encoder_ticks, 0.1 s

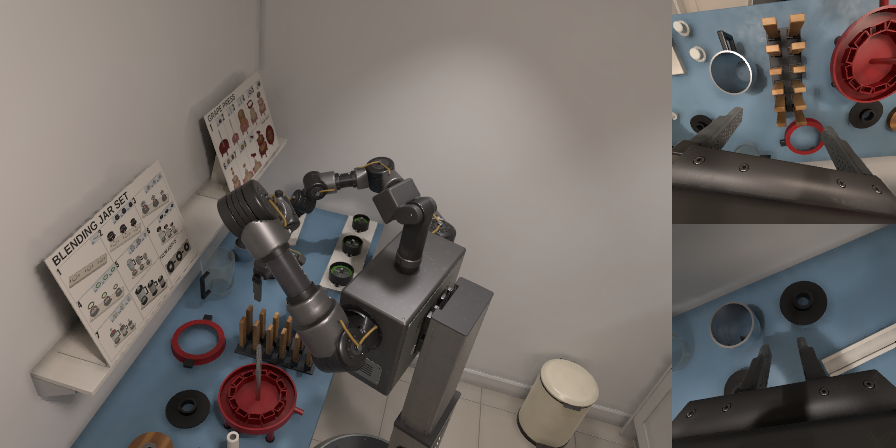R joints 90 39 -105 85 -47 -18 -58, 703 -295 110, 55 9 -83, 16 -99 0, 37. L joints 139 6 -126 122 -41 28 -158, 411 80 270, 0 0 -100, 0 100 0, 110. Torso joints 781. Base. Camera -281 976 1364, 39 -70 -60, -83 -55 10
3073,2496,857,3016,1510,1838,1393,37,3626,2116,611,3435,1584,2361,253,110,781,0,0,2048

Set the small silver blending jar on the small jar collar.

3074,2390,864,2896,1504,1908,1337,37,3626,2116,611,3435,1585,2361,253,110,782,0,0,2048
